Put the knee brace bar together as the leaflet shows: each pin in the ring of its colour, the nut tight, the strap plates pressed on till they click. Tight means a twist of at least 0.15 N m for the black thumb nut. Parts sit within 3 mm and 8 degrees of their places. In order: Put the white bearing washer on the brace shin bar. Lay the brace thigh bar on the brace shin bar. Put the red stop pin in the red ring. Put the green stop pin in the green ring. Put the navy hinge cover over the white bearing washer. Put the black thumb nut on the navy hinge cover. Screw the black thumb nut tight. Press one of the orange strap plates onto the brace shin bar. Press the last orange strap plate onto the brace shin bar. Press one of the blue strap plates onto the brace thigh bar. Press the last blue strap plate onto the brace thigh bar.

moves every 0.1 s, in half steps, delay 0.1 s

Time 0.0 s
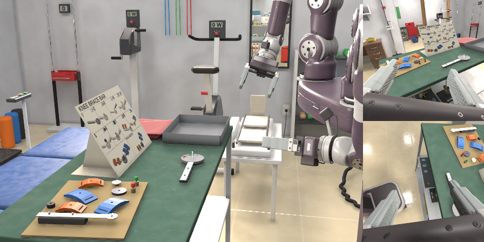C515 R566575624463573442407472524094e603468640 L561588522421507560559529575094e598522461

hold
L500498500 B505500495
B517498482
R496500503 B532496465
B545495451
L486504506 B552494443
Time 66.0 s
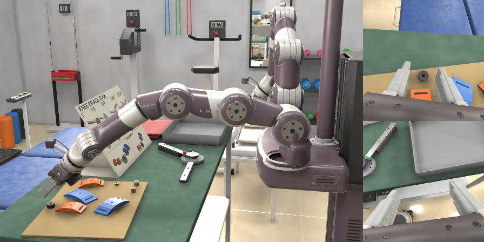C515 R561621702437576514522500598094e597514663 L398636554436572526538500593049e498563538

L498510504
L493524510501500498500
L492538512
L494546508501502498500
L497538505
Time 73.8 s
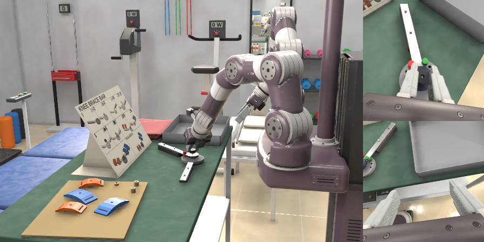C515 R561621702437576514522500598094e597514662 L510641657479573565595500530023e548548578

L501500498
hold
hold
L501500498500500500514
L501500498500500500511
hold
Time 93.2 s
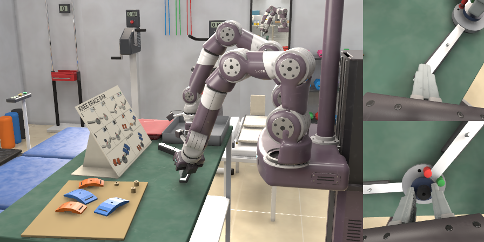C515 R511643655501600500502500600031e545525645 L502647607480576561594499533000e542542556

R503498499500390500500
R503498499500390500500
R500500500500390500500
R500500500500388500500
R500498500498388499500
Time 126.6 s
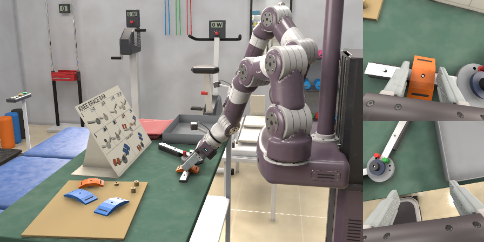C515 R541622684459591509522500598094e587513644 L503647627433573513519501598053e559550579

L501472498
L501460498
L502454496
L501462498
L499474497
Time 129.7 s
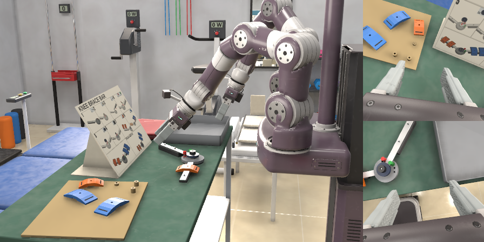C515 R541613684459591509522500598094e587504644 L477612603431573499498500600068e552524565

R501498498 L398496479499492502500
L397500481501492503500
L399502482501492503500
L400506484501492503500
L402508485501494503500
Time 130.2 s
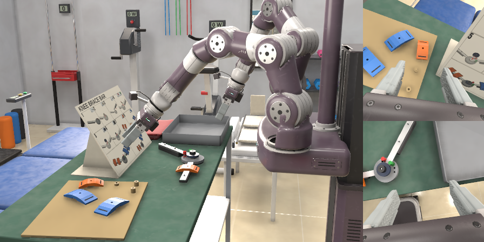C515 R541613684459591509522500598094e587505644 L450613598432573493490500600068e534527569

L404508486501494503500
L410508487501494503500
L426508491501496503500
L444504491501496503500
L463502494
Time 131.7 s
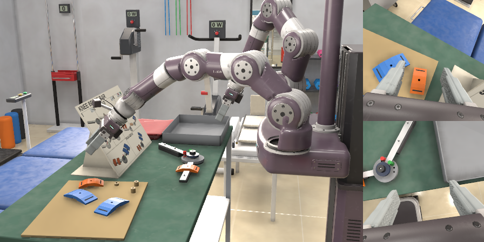C515 R540615684459591509522500598094e587505644 L422618595431572489484500599068e515543572

R501540498e498540504 L501540498e497538501
R503534499e500536500 L501534498e500536500
R504532497e500534500 L504532497e500536500
R502528496e501532498 L504528497e500534500
R501516498e505522496 L501516498e503524499
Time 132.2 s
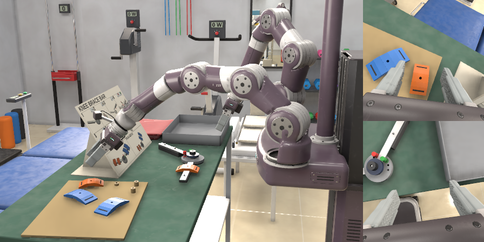C515 R541626684459591509522500598094e586515645 L422629595431572489484500599068e514553572

hold
hold
hold
Re500500500 Le500502500
hold
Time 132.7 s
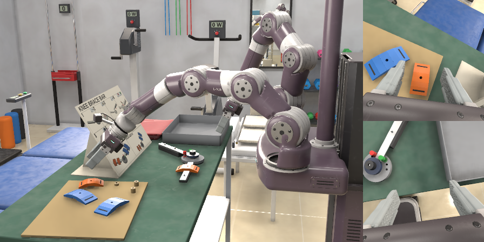C515 R541627684459591509522500598094e587518644 L421630595431572489484500599068e515556572

hold
L501508498
L496524498
L491542500501500498500
R501498498 L491552500
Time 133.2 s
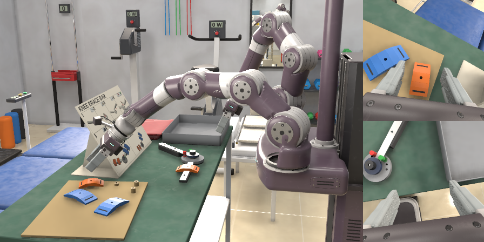C515 R541627684459591509522500598094e587518644 L421634595432572489484500599068e514558572

L494550499
L498544499500500500500
L501530498
L503518499
L503510499
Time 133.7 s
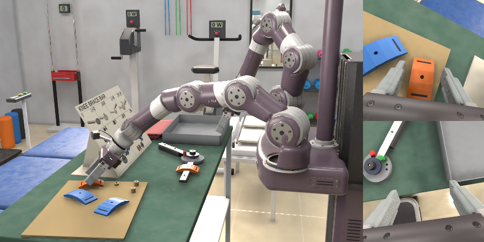C515 R540627684459591509522500598094e587518644 L419645595432573488484500599068e511568573

hold
hold
L501498498500500500467
hold
hold
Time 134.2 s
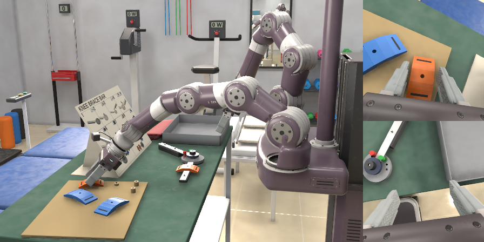C515 R540627684459591509522500598094e587518644 L419646595432573488484501599043e511569573

hold
L501496498
L501486498
L502472496
L504458497
L504450497
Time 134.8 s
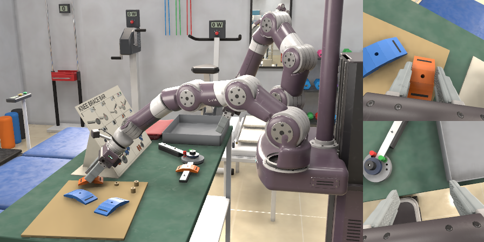C515 R540627684459591509522500598094e587518644 L419641595432573489484500599043e511565573

L501456498
L501470498
L501484498
L501490498
hold
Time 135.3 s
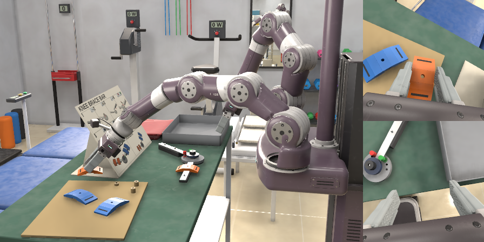C515 R540627684459591509522500598094e587518644 L419634595432573488484501599043e512560572

hold
hold
L513494500
L529490504500504500500
L554482508500506500500
L575478512500508500500
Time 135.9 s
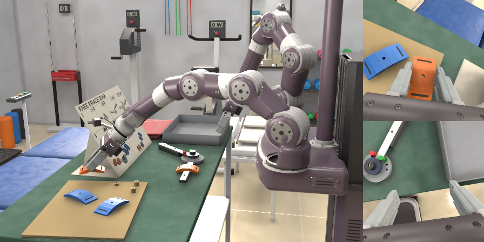C515 R540627684459591509522500598094e587518644 L422633596432573489485500599043e514558572

L591478516500510500500
L598482515500512500500
L600490516501512498500
L600498516499512497500
L602504517499512497500
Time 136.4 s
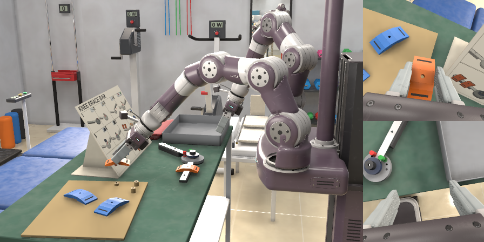C515 R541627684459591509522500598094e587518644 L445628600430572497495500600043e530544570

L602508517501512498500
L602510517500512500500
L601514518498512499500
L599522517499512497500
L597528517501512498500
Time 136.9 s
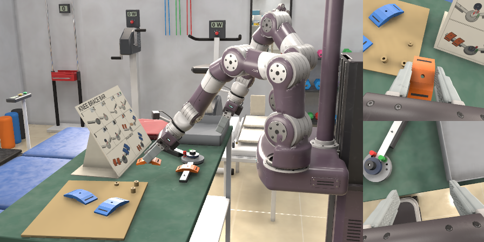C515 R541627684459591509522500598094e587518644 L472630605430571504506500600043e546540567

L594532515501512498500
L585532515501510498500e534508504
L569530511500508500500e523508507
R501498498 L550524508500506500500e517508506
L533518506501504498500e511506506
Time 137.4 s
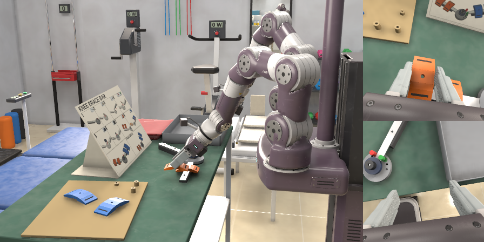C515 R541627684459591509522500598094e587518644 L496639609431571511516500599043e558542568

L521510502501504498500e505500507
Re500500500 L512506499e500496509
L504502500e499498506
Le501500503
L501498498
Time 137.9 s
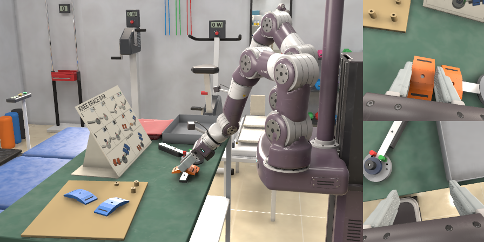C515 R541627684459591509522500598094e587518644 L500641610432572513518500598043e558542569

hold
hold
L502506496498502499500
L502514496496502498500
L500514496
L499512497
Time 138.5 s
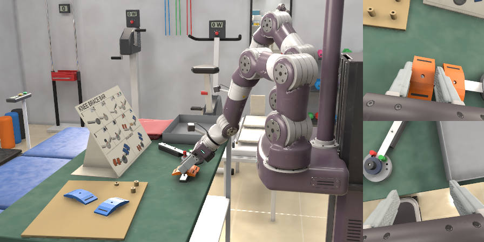C515 R541627683459591509522500598094e587518644 L501643610432573512519501598043e558543570

L501508498
L501508498
L501508498
L501510498
L501510498
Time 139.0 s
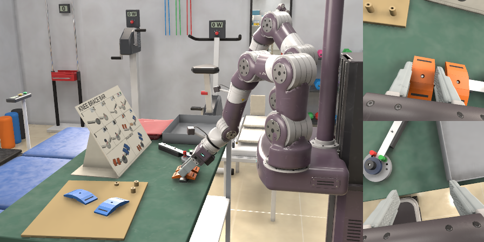C515 R541627684459591509522500598094e587518644 L500646610432573512519501598043e557545571

L501510498
hold
L501510498
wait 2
L501506498
L501502498
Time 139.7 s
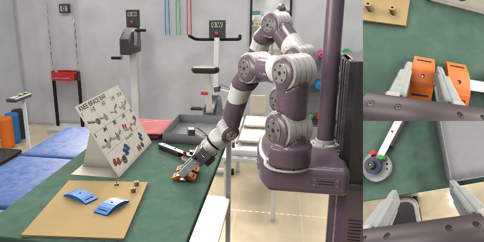C515 R541627683459591509522500598094e587518644 L500646610432572512519501598043e557546571

L501498498
L501494498
L501492498
hold
L500496500501502498500
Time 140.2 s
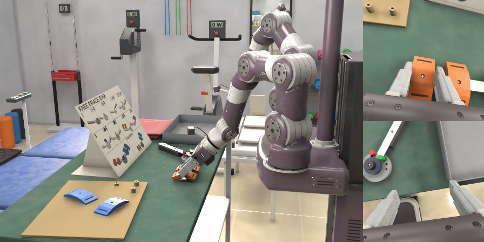C515 R541627684459591509522500598094e587518644 L500646610432573512519501598043e557545571

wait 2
L503498499
hold
L501502498
L501504498
hold
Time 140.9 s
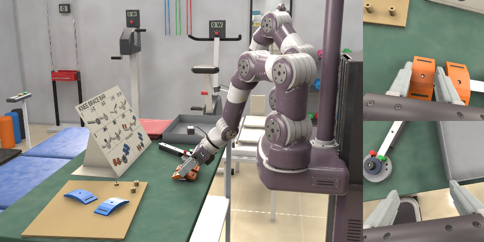C515 R541627684459591509522500598094e587518644 L500646610433573512519501598043e557545571

L503500499500500500514
L501500498500500500510
hold
L501500498
L501498498
